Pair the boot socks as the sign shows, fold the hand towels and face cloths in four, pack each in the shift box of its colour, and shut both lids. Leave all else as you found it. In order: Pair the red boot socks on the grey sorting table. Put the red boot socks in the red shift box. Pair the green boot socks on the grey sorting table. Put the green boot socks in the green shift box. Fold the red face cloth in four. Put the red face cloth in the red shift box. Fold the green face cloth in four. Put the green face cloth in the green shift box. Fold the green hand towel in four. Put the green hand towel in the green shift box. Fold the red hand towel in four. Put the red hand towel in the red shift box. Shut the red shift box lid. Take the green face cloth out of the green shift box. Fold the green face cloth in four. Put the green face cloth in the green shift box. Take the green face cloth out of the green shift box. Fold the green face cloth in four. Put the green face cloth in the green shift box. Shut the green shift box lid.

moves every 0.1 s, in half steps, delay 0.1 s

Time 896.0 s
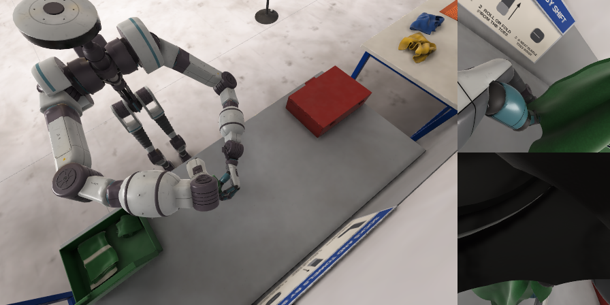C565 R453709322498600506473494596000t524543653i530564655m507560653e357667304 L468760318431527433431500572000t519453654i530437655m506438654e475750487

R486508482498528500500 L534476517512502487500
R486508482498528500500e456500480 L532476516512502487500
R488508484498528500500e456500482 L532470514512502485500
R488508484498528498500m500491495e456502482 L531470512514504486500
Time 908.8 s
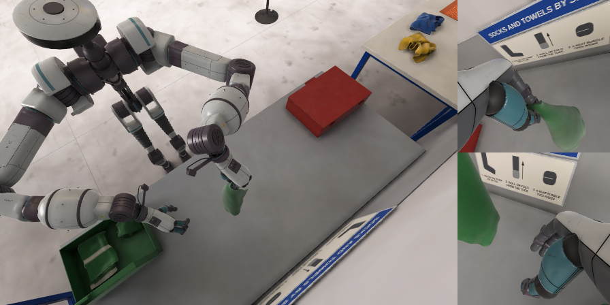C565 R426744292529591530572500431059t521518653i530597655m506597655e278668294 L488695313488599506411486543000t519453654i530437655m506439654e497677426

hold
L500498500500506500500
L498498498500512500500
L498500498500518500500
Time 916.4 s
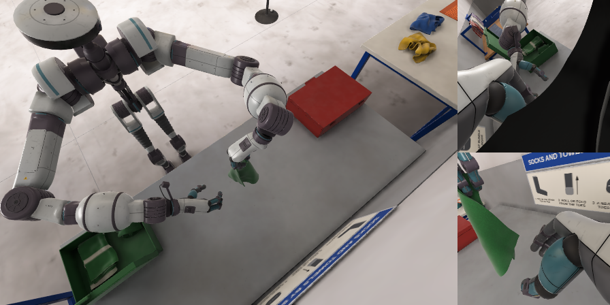C565 R464731316533566567590500456059t521518653i530597655m506597655e309686293 L497694336503600501590497544000t519453654i530437655m506439654e502685442

R547490508519488494500 L512502530502520500500e503494510
R550488507517488492500 L512500530500520500500e506482515
R552488505517488492500 L512498530500520500500e510472519
R552492503517488494500 L512500532502522500500e509468521
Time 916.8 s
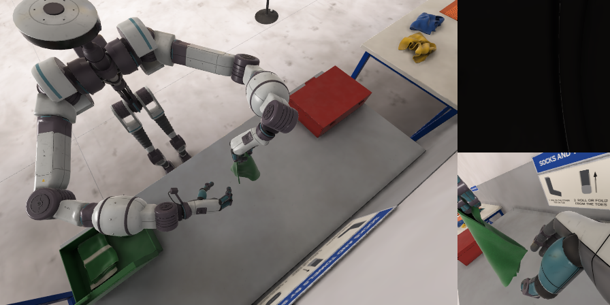C565 R475727319528554579594501466059t521518653i530597655m506597655e321697296 L500695343503600500596497529000t519453654i530437655m506439654e503682445

R552490501517488494500 L512500532502520500500e507468521
R549490498515490492500 L510498528500518500500e506474519
R540494499513492494500 L507500525502516500500e504482515
R528498500510494497500 L506500519502512500500e503488508
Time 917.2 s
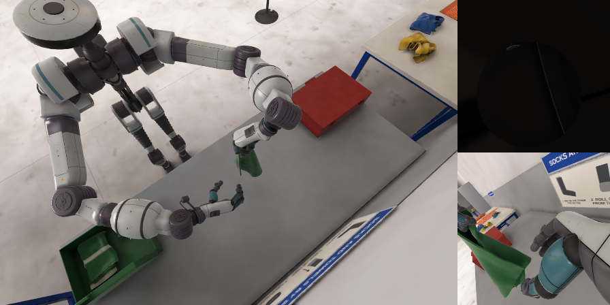C565 R484725319523545586597500474059t521518653i530597655m506597655e335704301 L502695349504600500599496517000t519453654i530437655m506439654e505677450

R520492499506496497500 L505496511500508500500e503486508
R510496499 L501500506e501490504
L500502502502502500500e500496500
hold
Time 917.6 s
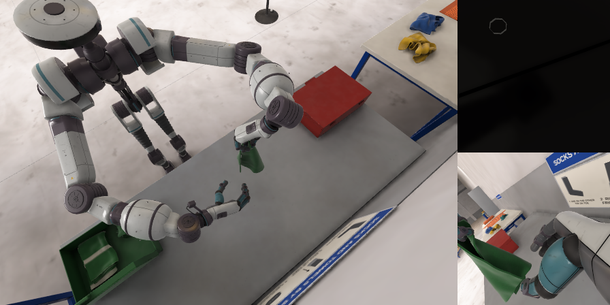C565 R488724319521541589597500477059t521518653i530597655m506597655e340705303 L502695351504600500599497511000t519453654i530437655m506439654e505675451

hold
hold
L500498500
hold
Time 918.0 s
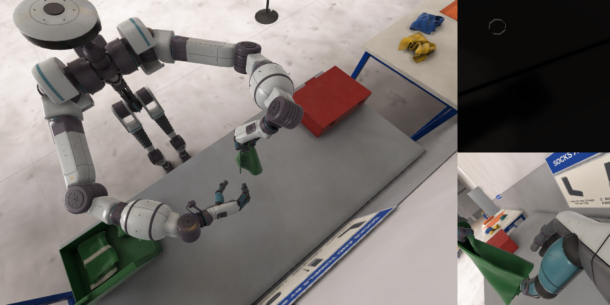C565 R488724319522541589597500476059t521518653i530597655m506597655e339705303 L503695351503600500599496511000t519453654i530437655m506439654e505674450

hold
hold
hold
hold
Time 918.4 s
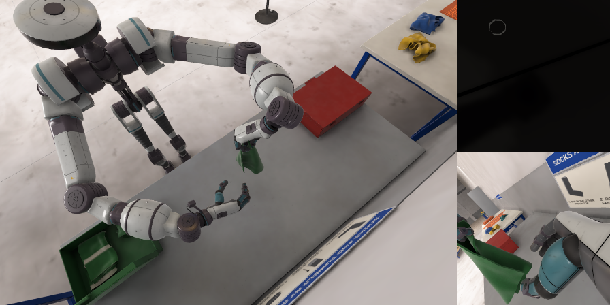C565 R488724319522541589597500476059t521518653i530597655m506597655e339705303 L503695351503600500599496511000t519453654i530437655m506439654e505674450

hold
hold
hold
hold
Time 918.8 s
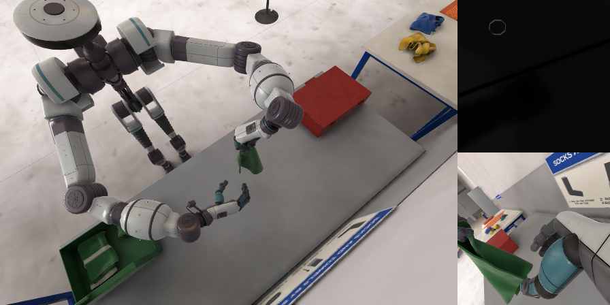C565 R488724319522541589597500476059t521518653i530597655m506597655e339705303 L503695351503600500599497511000t519453654i530437655m506439654e505674450

hold
hold
hold
hold
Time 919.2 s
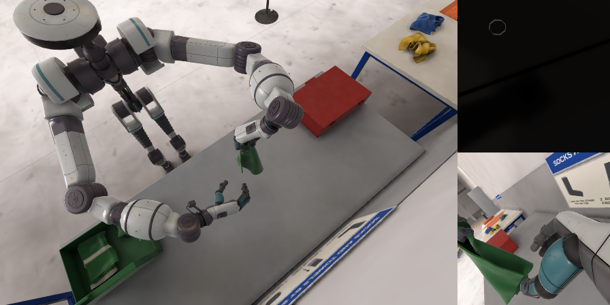C565 R488724319522541589597500476059t521518653i530597655m506597655e339705303 L503695351503600500599497511000t519453654i530437655m506439654e505674450

hold
hold
hold
hold
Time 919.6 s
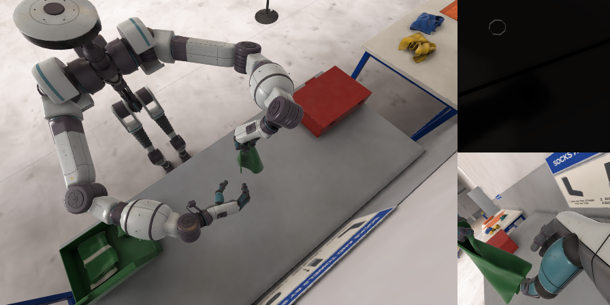C565 R488724319522541589597500476059t521518653i530597655m506597655e339705303 L503695351503600500599497511000t519453654i530437655m506439654e505674450

hold
hold
hold
hold
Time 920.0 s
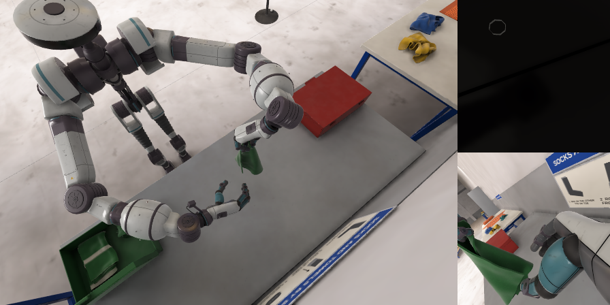C565 R488724319522541589597500476059t521518653i530597655m506597655e339705303 L503695351503600500599497511000t519453654i530437655m506439654e505674450

hold
hold
hold
hold
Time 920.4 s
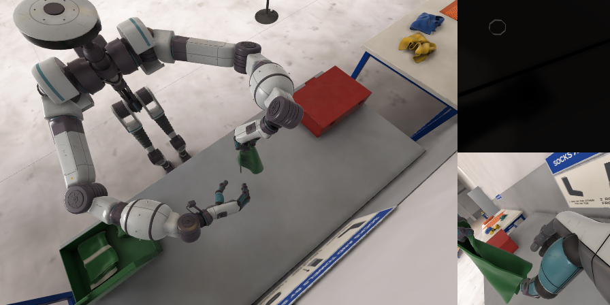C565 R488724319522541589597500476059t521518653i530597655m506597655e339705303 L503695351503600500599497511000t519453654i530437655m506439654e505674450

hold
hold
hold
hold
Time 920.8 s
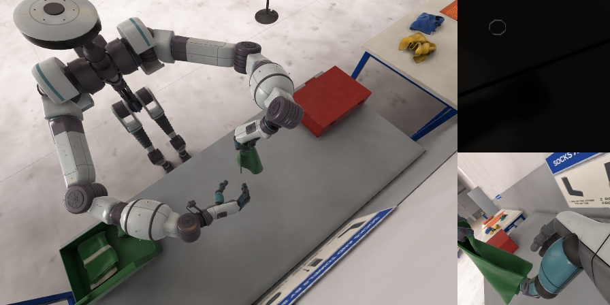C565 R488724319522541589597500476059t521518653i530597655m506597655e339705303 L503695351503600500599497511000t519453654i530437655m506439654e505674450

hold
hold
hold
hold
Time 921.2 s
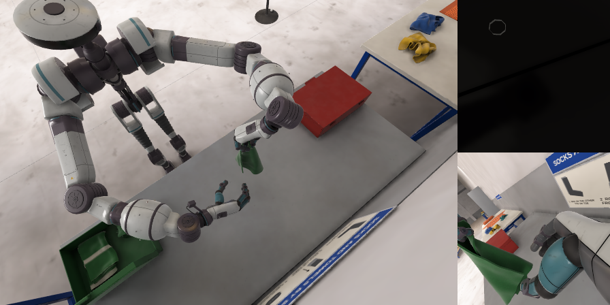C565 R488724319522541589597500476059t521518653i530597655m506597655e339705303 L503695351503600500599497511000t519453654i530437655m506439654e505674450

hold
hold
hold
hold
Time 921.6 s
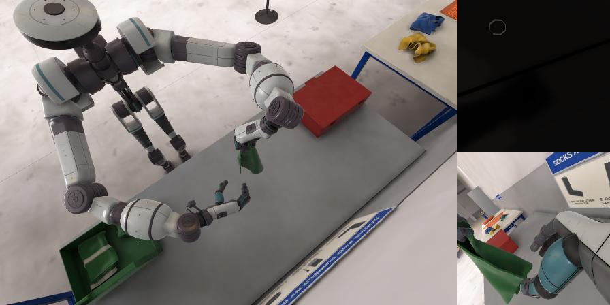C565 R488724319522541589597500476059t521518653i530597655m506597655e339705303 L503695351503600500599497511000t519453654i530437655m506439654e505674450

hold
hold
hold
hold
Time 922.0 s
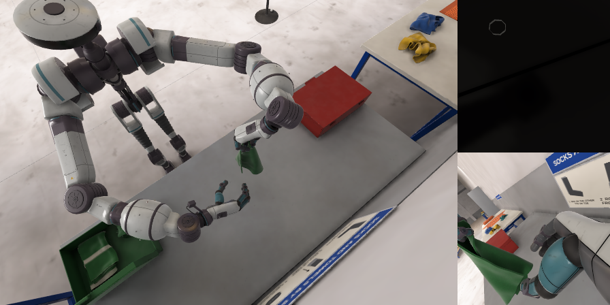C565 R488724319522541589597500476059t521518653i530597655m506597655e339705303 L503695351503600500599497511000t519453654i530437655m506439654e505674450

hold
hold
hold
R503504506t500503500i500498500m500498500
R508506513t500502500i500499500m500499500
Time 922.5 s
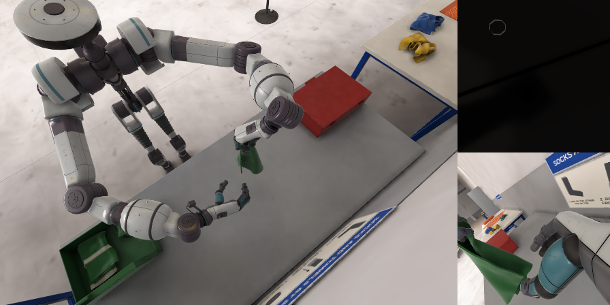C565 R488725320522541589597500476057t522519653i530597655m506597655e340706303 L502695351503600500599496511000t519453654i530437655m506439654e505674450

R513510522t500509499i500495499m500497499
R515512526t500501500i500499500m500499500
R514514528t500503500i500498500m500499500
R515514526t501511499i500492500m500495500e511504506
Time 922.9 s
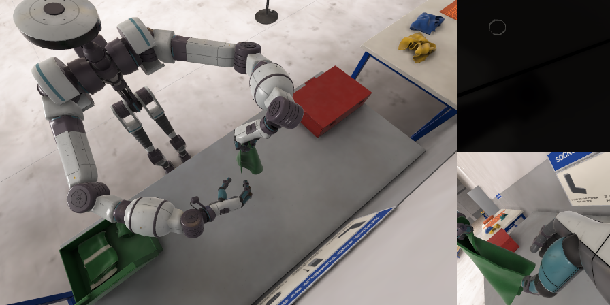C565 R491727325522541589597500476051t522523653i530595654m506595654e342707304 L503695351503600501599497511000t519453654i530437655m506439654e505675450

R513512524t500499500i500500501m499500500e511502506
R511510522t500498500i500501500m500499500e509504505
R510510517i500503500e508504503
R507506511
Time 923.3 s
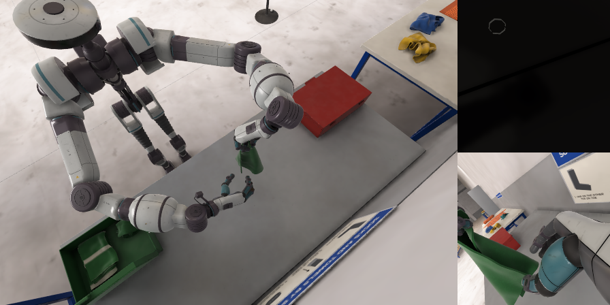C565 R493729330522541589597500476049t522524653i530593655m506594654e344708306 L502695351503600501599497511000t519453654i530437655m506439654e505674450

Rt500499500
R500500502
hold
R500500500
